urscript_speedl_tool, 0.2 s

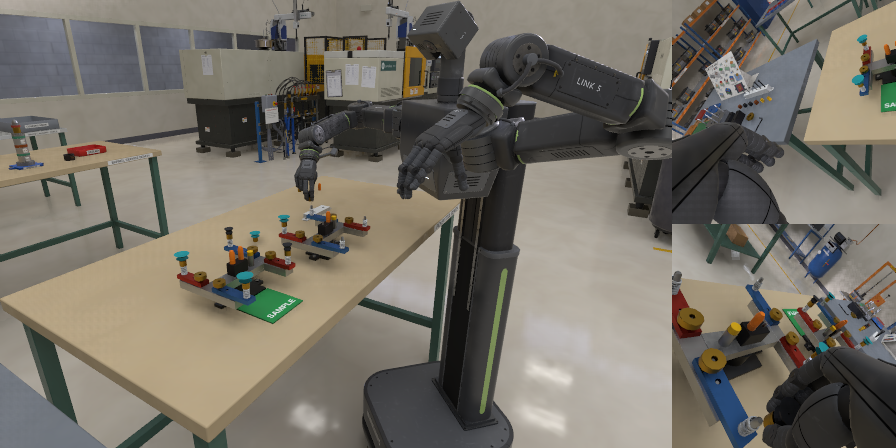R -82 392 1268, -1 100 -4, -14 -4 -99, 8, tips 12 28 104, 20 48 105, 4 49 105, -9 36 47, -18 35 43. L 147 172 603, 0 100 0, 97 0 24, 81, tips 13 10 103, 18 -89 104, 3 -89 105, -11 -90 102, -24 -88 86. Base. Camera 521, 0 36 93, 100 0 0

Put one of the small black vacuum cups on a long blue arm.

speedl(in_tool([0.000, 0.003, -0.002, 0.00, 0.00, 0.00]), a=5) # right
rq_move(255) # right
set_thumb([0.000, 0.000, 0.000]) # right
set_index([0.000, 0.000, 0.000]) # right
set_middle([0.000, 0.000, 0.000]) # right
set_ring([0.000, 0.000, 0.000]) # right
set_little([0.000, 0.000, 0.000]) # right
speedl(in_tool([-0.002, -0.001, 0.001, 0.00, 0.00, 0.00]), a=5) # left
rq_move(0) # left
set_thumb([0.000, 0.000, 0.000]) # left
set_index([0.000, 0.000, 0.000]) # left
set_middle([0.000, 0.000, 0.000]) # left
set_ring([0.000, 0.000, 0.000]) # left
set_little([0.000, 0.000, 0.000]) # left
set_base([0.000, 0.000, 0.00])
